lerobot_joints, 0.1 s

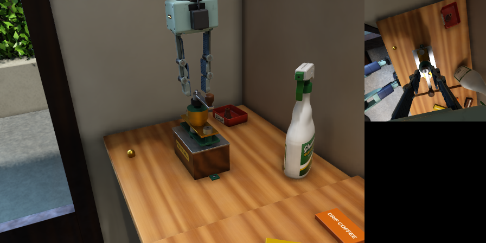R joints -21 28 -20 91 10 63 96, 543 63 203, 0 0 -100, 99 -11 0, 33. Torso joints 242. Base. Camera 194 -598 466, 38 82 -43, 89 -45 -7
{"j1.pos": -21.5, "j2.pos": 27.8, "j3.pos": -19.6, "j4.pos": 91.1, "j5.pos": 9.9, "j6.pos": 63.0, "j7.pos": 95.6, "grip.pos": 24, "t1.pos": 241.7, "forward.pos": 0.0, "left.pos": 0.0, "turn_left.pos": 0.0}

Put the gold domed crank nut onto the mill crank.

{"j1.pos": -20.9, "j2.pos": 24.8, "j3.pos": -16.9, "j4.pos": 90.9, "j5.pos": 7.4, "j6.pos": 65.6, "j7.pos": 84.4, "grip.pos": 24, "t1.pos": 241.7, "forward.pos": 0.0, "left.pos": 0.0, "turn_left.pos": 0.0}
